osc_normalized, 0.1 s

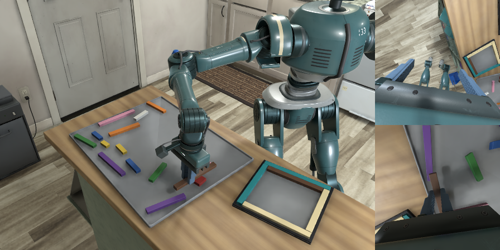R 403 -554 924, -6 -4 -100, -85 -52 7, 16. L 497 79 1182, 0 0 -100, 0 -100 0, 110. Base. Camera 1068 -653 1602, -80 12 -59, 14 99 0

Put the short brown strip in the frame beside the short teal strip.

[0.026, 0.146, -0.004, -0.009, 0.022, 0.054, 0.82, 0.000, 0.000, 0.000, 0.000, 0.000, 0.000, -1.00, 0.000, 0.000, 0.000]
